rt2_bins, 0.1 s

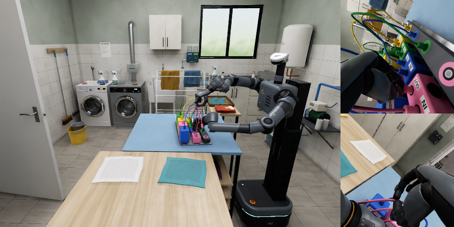R 695 168 295, 16 1 -99, 98 14 16, 0, tips 18 36 108, 24 51 109, 6 45 63, -14 43 56. L 704 135 100, 51 -19 -84, -2 97 -23, 0, tips 15 -40 124, 24 -54 125, 6 -49 125, -13 -48 121. Base. Camera 956 1526 736, -4 -94 -34, -100 4 0

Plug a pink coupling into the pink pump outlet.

0 128 128 128 128 128 128 254 128 128 128 128 128 128 128 128 128 128 128 128 128 128 128 128 128 128 255 128 128 128 128 128 128 128 128 128 128 128 128 128 128 128
